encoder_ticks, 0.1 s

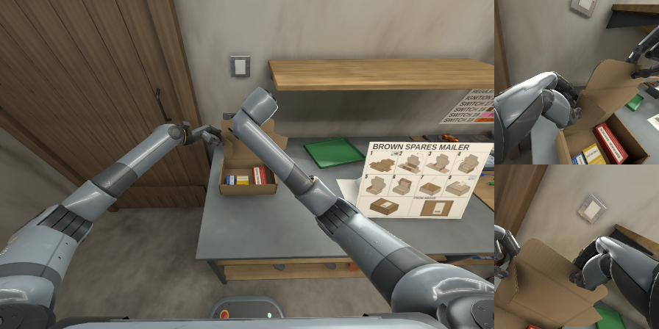R joints 46 12 -32 94 -3 -81 45, 689 -18 1077, 35 1 -94, 94 1 35, 1, tips 16 37 123, 24 55 124, 6 55 125, -14 43 56. L joints 39 47 -34 88 91 -41 32, 683 100 979, -10 -81 -57, -99 13 0, 6, tips 15 -39 120, 25 -62 124, 6 -61 123, -14 -43 56. Torso joints 670. Base. Head -1 47. Camera 131 -1 1425, 69 -1 -73, -1 -100 0
2570,2179,1681,3120,2014,1123,2564,1,16,37,123,24,55,124,6,55,125,-14,43,56,2495,2579,1660,3046,3078,1585,2411,6,15,-39,120,25,-62,124,6,-61,123,-14,-43,56,670,0,0,2048,2042,2579

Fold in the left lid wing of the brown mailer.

2575,2179,1685,3122,2017,1118,2561,3,16,36,122,24,57,123,6,57,124,-13,43,56,2515,2578,1709,2972,3195,1472,2257,8,16,-38,120,25,-64,124,6,-64,123,-13,-43,56,671,0,0,2048,2041,2579
